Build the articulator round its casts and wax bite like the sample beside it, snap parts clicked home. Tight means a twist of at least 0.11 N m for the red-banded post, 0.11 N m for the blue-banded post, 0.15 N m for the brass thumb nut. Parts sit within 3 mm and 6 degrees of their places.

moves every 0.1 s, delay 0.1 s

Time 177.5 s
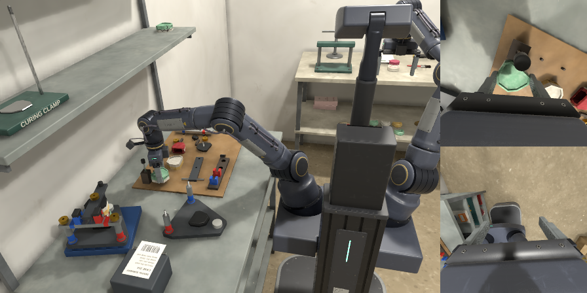C533 R658631559500600500597500474110e669605489 L429696507500600500493500600067e498621474

hold
hold
hold
L501486500
L501473498
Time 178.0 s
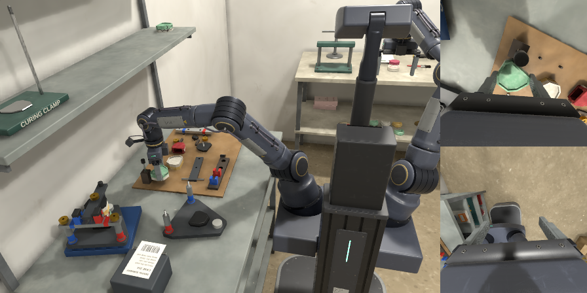C533 R658631559500600500597500474110e669605489 L429695507500600500493500600067e499620474

L505465492500499500500
L511463485500498500500
L519467472500498500500
L525473462500497500500
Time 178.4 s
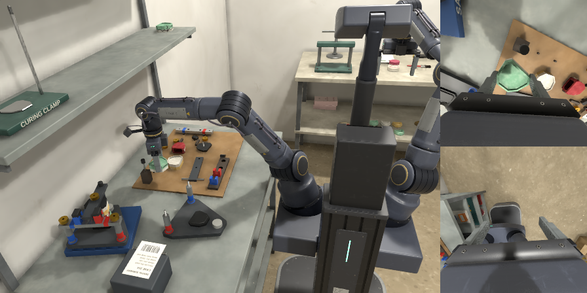C533 R658631559500600500597500474110e669605489 L431681504500600500492500600067e504615476

L528480457500496500500e537483495
L529485456500496499500e535488489
L531488453500495499500e534491483
L532491452500495500500e534495479
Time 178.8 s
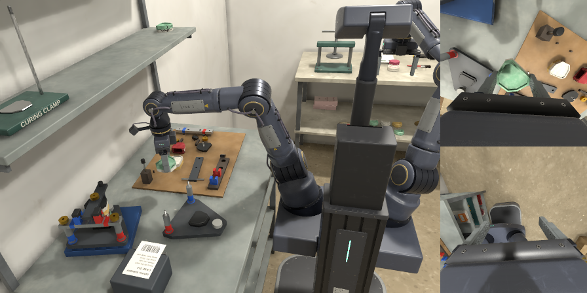C533 R658631559500600500597500474110e669605489 L443672487500600500487500599067e520608474

L532496451500495500500e534498477
L532501452500495499500e532501478
L531509453500495499500e530503479
L530517454500495500500e528504480
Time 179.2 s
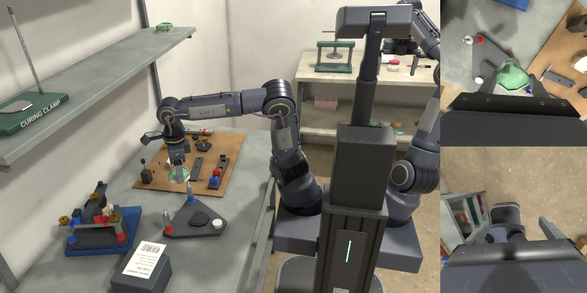C533 R658631559500600500597500474110e669605489 L457670467500600500479500598067e535606465

L524525462499496500500e521505483
L519532471499497500500
L511534483500497500500
L505530492500498500500
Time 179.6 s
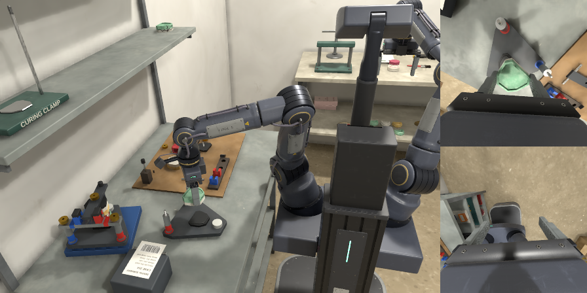C533 R658631559500600500597500474110e669605489 L468681451500600500473500596067e545609458

L501522498
L501515499
L500509500
L500505500
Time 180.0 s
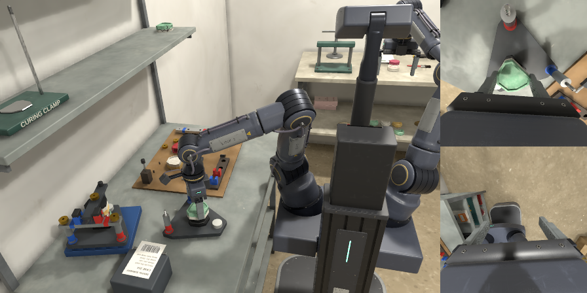C533 R658631559500600500597500474110e669605489 L470692449500600500472500596067e544610455

L500502500
hold
L500500500
hold
hold
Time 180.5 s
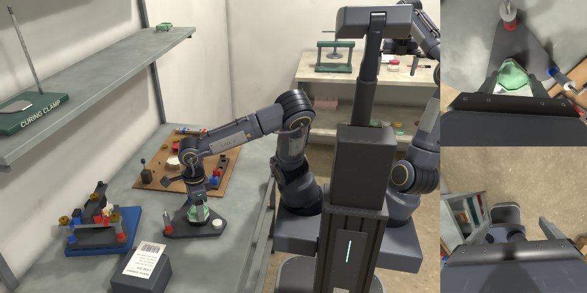C533 R658631559500600500597500474110e669605489 L470693449500600500472500596067e544610455

hold
L500502500
L500505499
L501507499
L501507500
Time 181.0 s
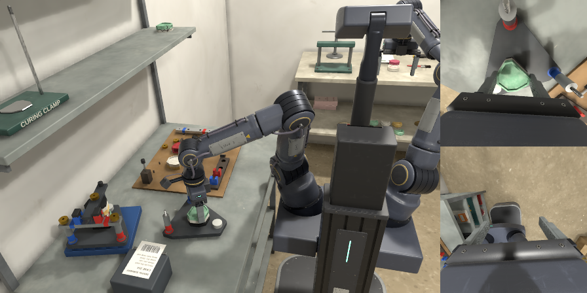C533 R658631559500600500597500474110e669605489 L470695449500600500472500596067e543610455

L500504500
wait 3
L501500500500500500510
L501500500500500500509
hold
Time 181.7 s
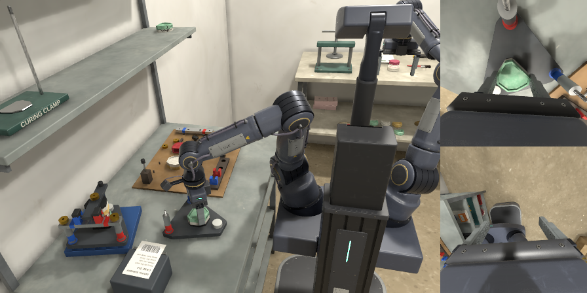C533 R658631559500600500597500474110e669605489 L470697449500600500472500596067e542611454

hold
hold
hold
L500492500
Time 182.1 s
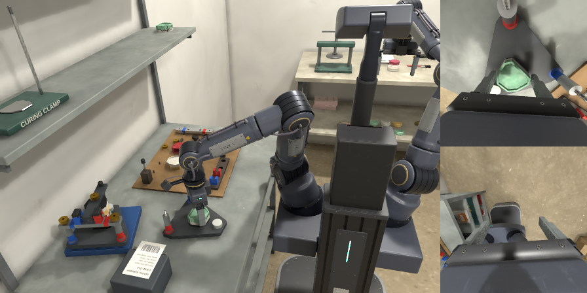C533 R658631559500600500597500474110e669605489 L470697449500600500472500596076e543611455

L500479500
L505472509
L514474525500502500500
L520481540500504500487e522493513
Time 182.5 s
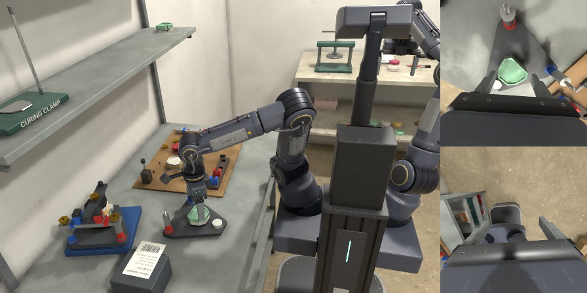C533 R658630559500600500597500474110e669605489 L470689451500600500472500596076e545609457

L518487552500506500500e518495510
L513491559501507500500e509496510
L507494562501507499500e498496511
L500496563501507499500e487495512
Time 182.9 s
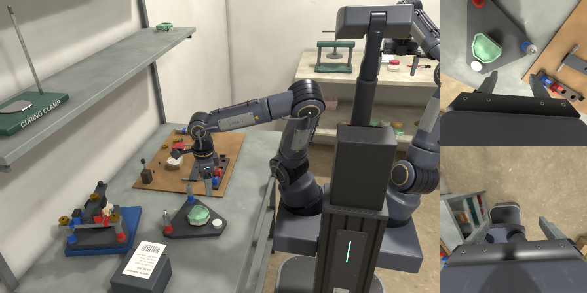C533 R658631559500600500597500474110e669605489 L477683471499600499479500598063e553606463

L494498563501508500500
L490499563501509500500
L486499562501509500500
L482500560501509500500
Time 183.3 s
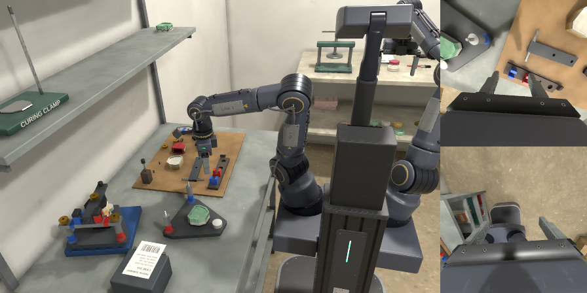C533 R658631559500600500597500474110e669605489 L474682498500600499491501600063e544604470

L479501559501509500500
L476501556501508500500
L474502556500508501500
L472503554500508501500
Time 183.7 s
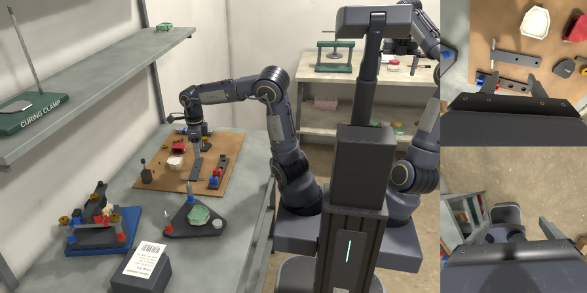C533 R658631559500600500597500474110e669605489 L465682524501600500504500600063e530602486

L470504552501507500500
L468505551501507500500
L469507545501506501500
L472508537501504501500
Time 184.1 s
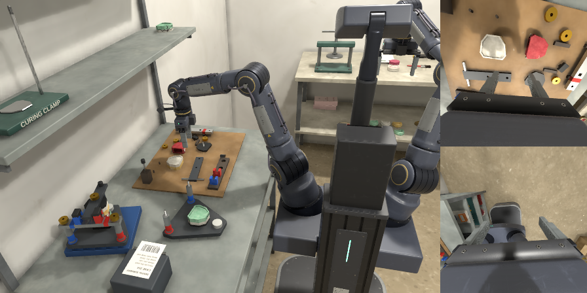C533 R658631559500600500597500474110e669605489 L451684547501600499515500599063e518607511

L476510528501503501500
L485512517
L494511506
L499508500
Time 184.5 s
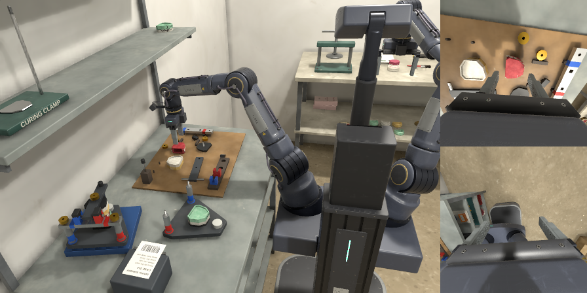C533 R658631559500600500597500474110e669605489 L441689560500600500520500598063e510615526

L500505499500500500500
L500503499
L501502499
L501500498
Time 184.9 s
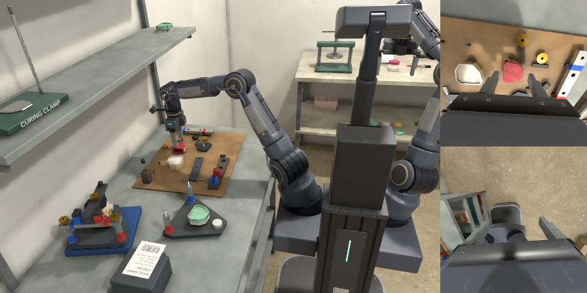C533 R658631559500600500597500474110e669605489 L441692560500600500520500598063e509616527

hold
hold
hold
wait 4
L501507498500500500496
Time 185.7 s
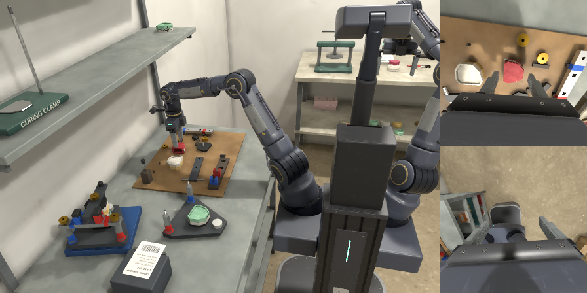C533 R658631559500600500597500474110e669605489 L441693560500600500520500598063e509616527

L501515499
L501517500
L501513499
L501508498
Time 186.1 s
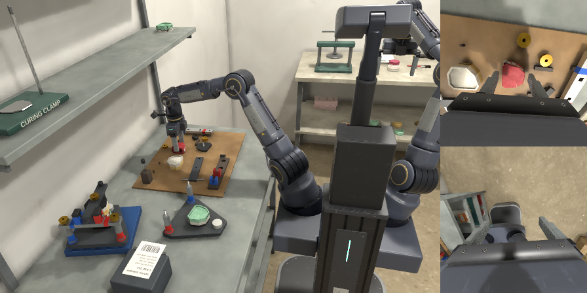C533 R658631559500600500597500474110e669605489 L441699560500600500520500598059e509617528

L501503499
L500500499
hold
L501499499500500500486
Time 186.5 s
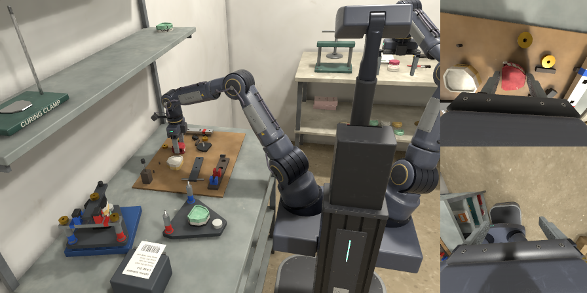C533 R658631559500600500597500474110e669605489 L441700560500600500520500598059e508618528

L501499499
hold
hold
L500497499500500500496
L500492499
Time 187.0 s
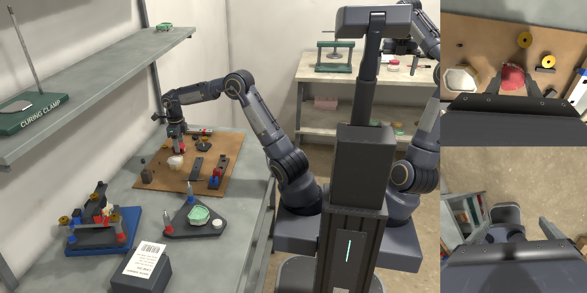C533 R658631559500600500597500474110e669605489 L441700560500600500520500598049e508618528

L501487499
L501483499
L501486499
L500492499
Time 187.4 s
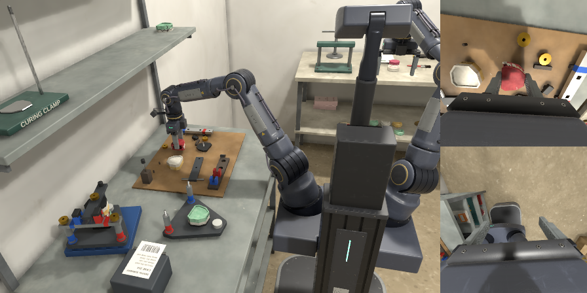C533 R658631559500600500597500474110e669605489 L441695560500600500520500598048e509617527

L500497499
hold
hold
L507491492501502501500
L514484483501506501500
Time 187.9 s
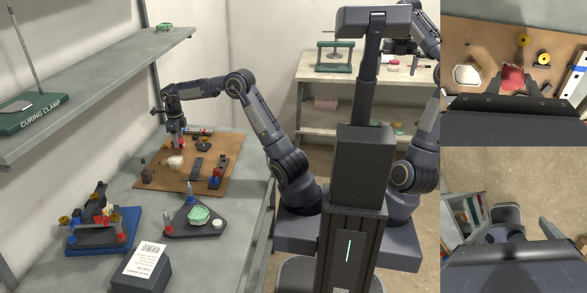C533 R658631559500600500597500474110e669605489 L441694560500600500520500598048e509617527

L521483472500510500500
L526486463499514499500
L530488455500518499500
L532489449500521500500
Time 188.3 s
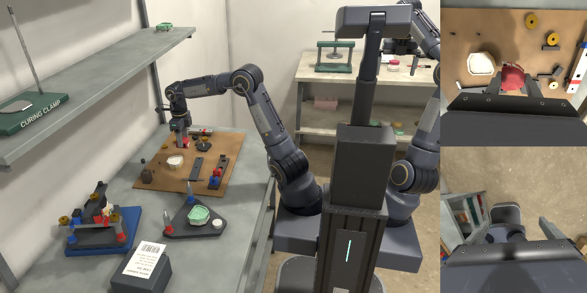C533 R658631559500600500597500474110e669605489 L449688550500600500533500594048e516608514

L530490448500524500500
L528491447499526500500
L527492444499528499500
L525492443499529499500
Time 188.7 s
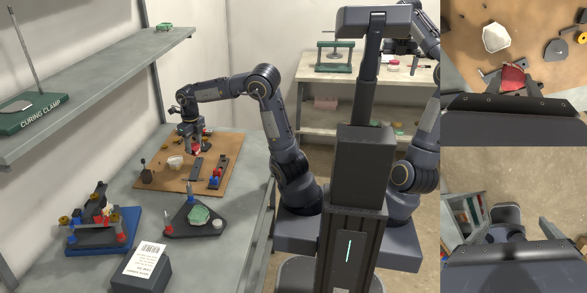C533 R658631559500600500597500474110e669605489 L462684528499600501564500577048e527603489

L522493443499530500500
L519494443499530500500
L516494440499530500500
L512494440500529500500
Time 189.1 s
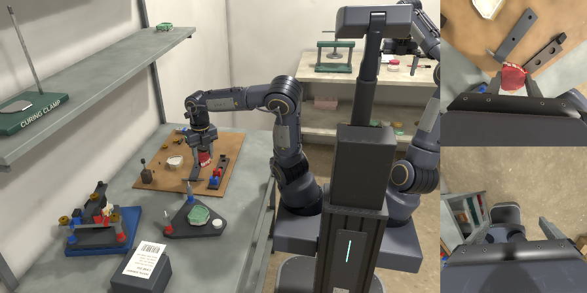C533 R658631559500600500597500474110e669605489 L473682504499600500591500541048e539606466

L508495439500528499500
L504496440499527499500
L498497440499525500500
L493499440499523500500
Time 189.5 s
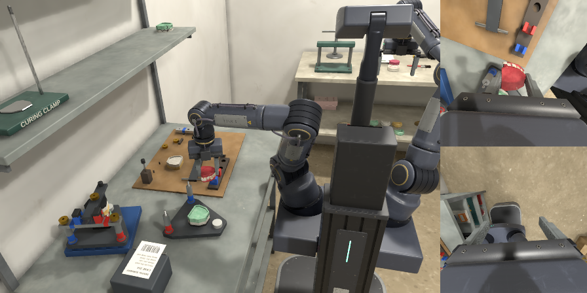C533 R658631559500600500597500474110e669605489 L478680479500600501600500500048e549615446

L488501445499519500500
L485504451499516500500
L484508462499512500500
L485511474499508501500
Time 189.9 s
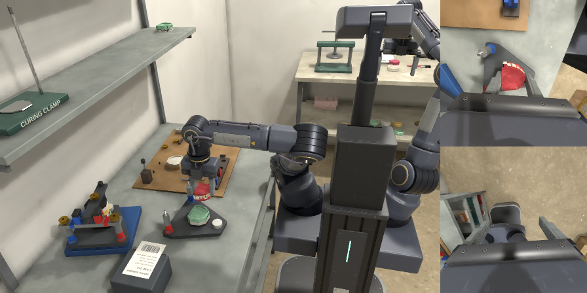C533 R658631559500600500597500474110e669605489 L474681455500600501595500470048e549625435

L491511486499504501500
L497510495
L500508499
L500504500500500500500
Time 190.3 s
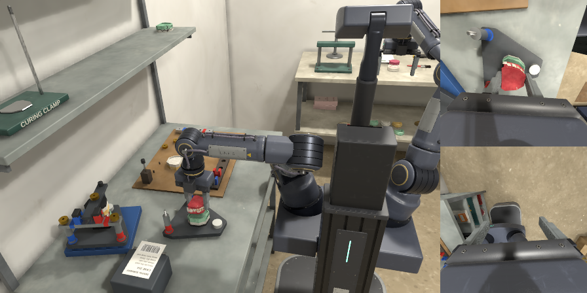C533 R658631559500600500597500474110e669605489 L470686448500600500593500463048e547629431

L500502500
hold
L500500500
L500500500
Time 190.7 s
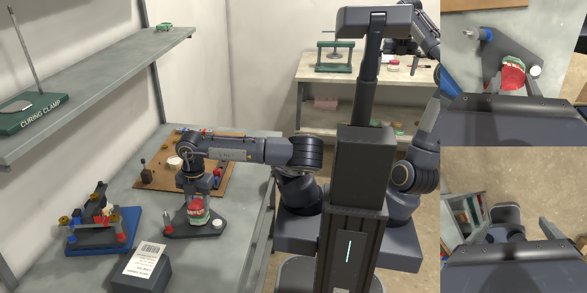C533 R658631559500600500597500474110e669605489 L470687448500600500593500463048e546630431

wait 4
L500500501
hold
hold
hold
L500502500
L500505500500501500500
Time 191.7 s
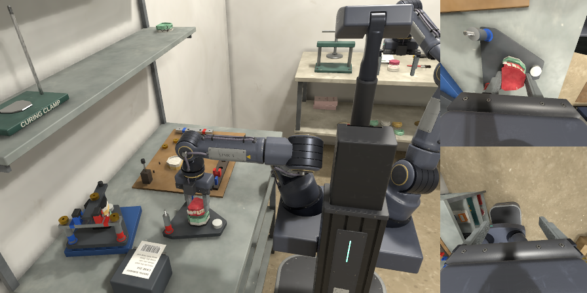C533 R658631559500600500597500474110e669605489 L470688448500600500593500463048e546630431

L501506501
L501505500
L500504500
L500504500
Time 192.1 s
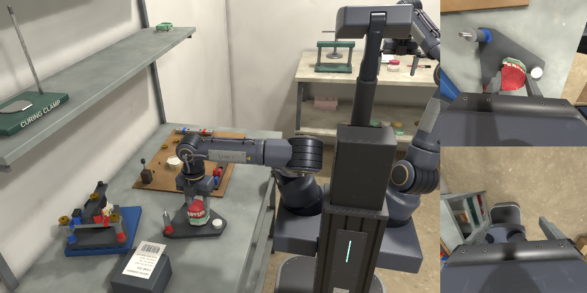C533 R658631559500600500597500474110e669605489 L470690448500600500593500462048e546630430

hold
hold
L500500500
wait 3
L500500500500500500510
L500500500500500500508
hold
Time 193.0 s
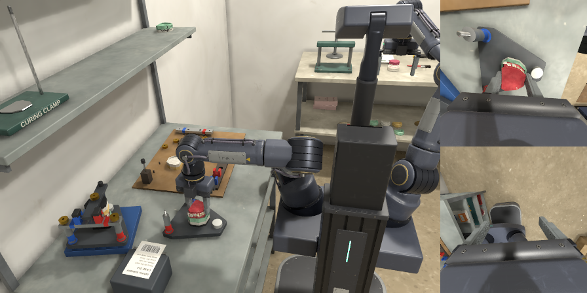C533 R658631559500600500597500474110e669605489 L470691448500600500593500462048e546631430

hold
L500495501
L500484502
L498474508500499500500
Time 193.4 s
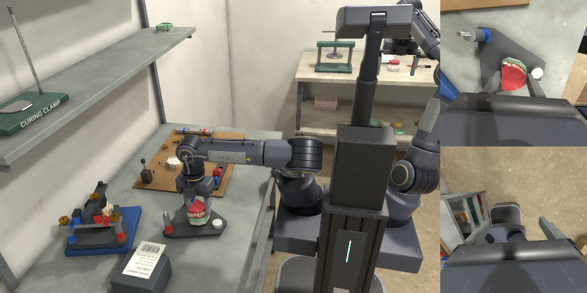C533 R658631559500600500597500474110e669605489 L470690448500600500593500462056e546630430

L493469521500498500500
L488472536500497500522
L484480547500497500500
L482488554500497500500
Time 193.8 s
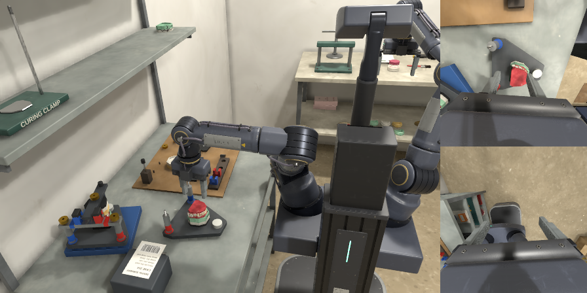C533 R658631559500600500597500474110e669605489 L467678457500600500594500465056e542624436

L481494557500496500500
L481499558500496500500
L481502556501496500500
L481505556501496500500
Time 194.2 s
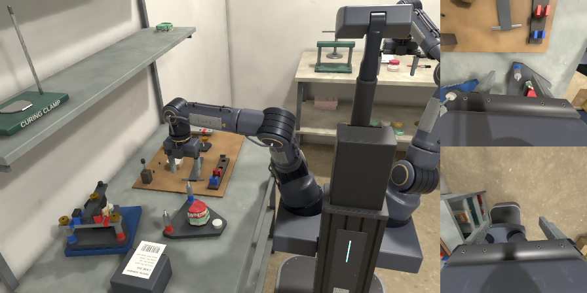C533 R658631559500600500597500474110e669605489 L458675481500600499595500470078e528617448

L481507556500496500500
L482509556500496501500
L482511555501496501500e471498539
L482513553501496500500e470504537
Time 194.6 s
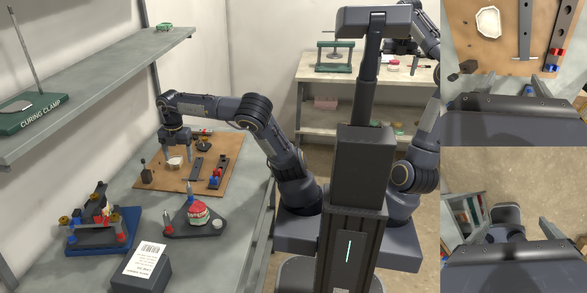C533 R658631559500600500597500474110e669605489 L449678506500600499597499476078e515613465

L482515550501497500500e469509533
L486517542500498501500e471513523
L490519531e475514514
L493519520500499501500e481512508
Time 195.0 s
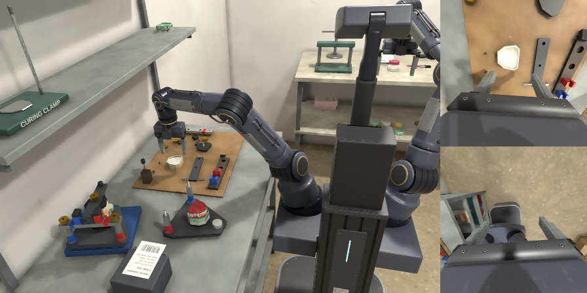C533 R658631559500600500597500474110e669605489 L441685527500600500598500481078e501616478

L496515508e489508503
L500511501501500500500e496504499
L501507498
L501504498
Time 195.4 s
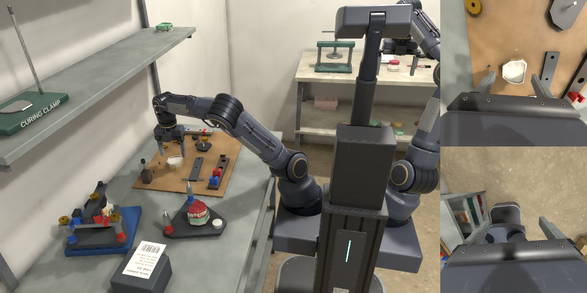C533 R658631559500600500597500474110e669605489 L439692533500600500598500482078e496620480

L500502499
hold
hold
L501499499
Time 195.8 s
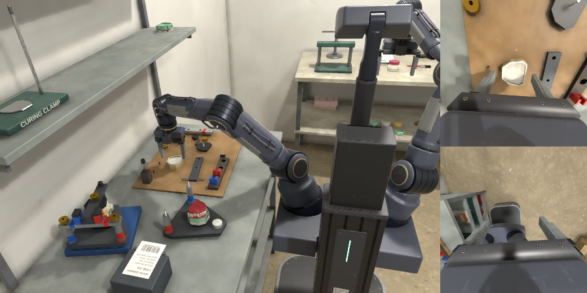C533 R658631559500600500597500474110e669605489 L439693532500600500598500481078e495621480

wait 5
L501499499
hold
hold
L501506499500500500490
L501514498
L501516498
L501514499
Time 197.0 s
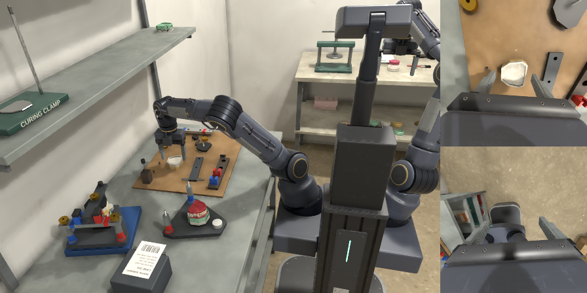C533 R658631559500600500597500474110e669605489 L439696532500600500598500481078e495621480

L501508500
L500503500
hold
hold
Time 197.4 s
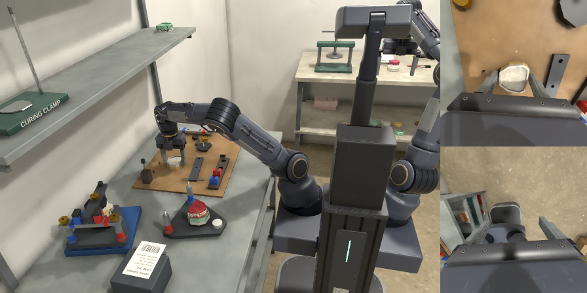C533 R658631559500600500597500474110e669605489 L439701532500600500598500481068e493623479

L501499499500500500482
hold
hold
hold
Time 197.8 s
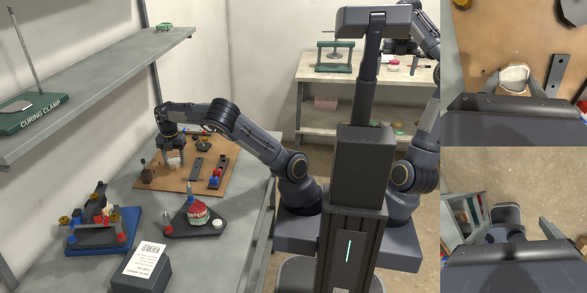C533 R658631559500600500597500474110e669605489 L439701532500600500598500481057e493623479

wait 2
L501498499500500500494
L501494499
L501490499
L500485499
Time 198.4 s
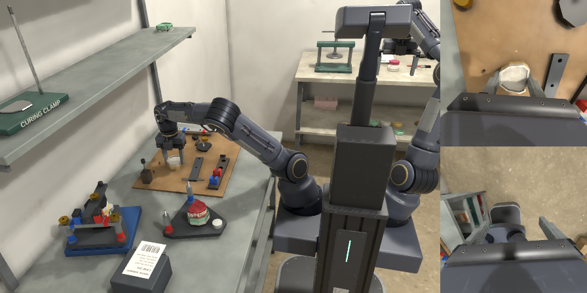C533 R658631559500600500597500474110e669605489 L439699532500600500598500481056e493623479

L500482499
L501488499
hold
hold
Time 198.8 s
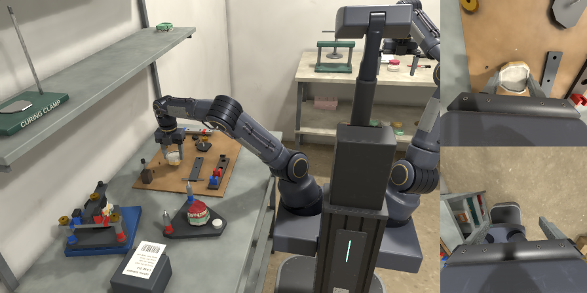C533 R658631559500600500597500474110e669605489 L439694532500600500598500481056e495621480

L503487494500494500500
L505474486500486500500
L509470474500477501500
L512473464500470500500
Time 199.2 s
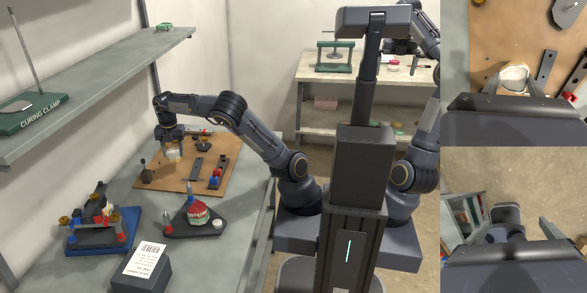C533 R658631559500600500597500474110e669605489 L440688528500600500600500495056e499618480

L513478461500467500500
L513482463500466500500
L513485464500464499500
L512487463500463499500
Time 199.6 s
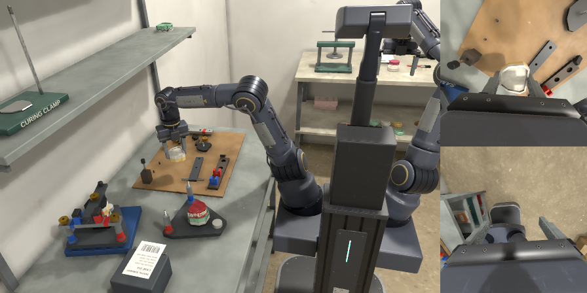C533 R658631559500600500597500474110e669605489 L446679513499600500590501544056e515608481

L511488465500464500500
L512489466500464500500
L512490467500464500500
L511491466500463500500
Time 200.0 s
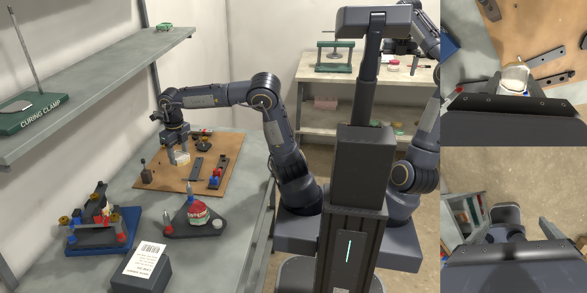C533 R658631559500600500597500474110e669605489 L452674498500600500553500585056e525605478

L511492467500464500500
L511493467500464499500
L512493466500463499500
L511494466500464500500
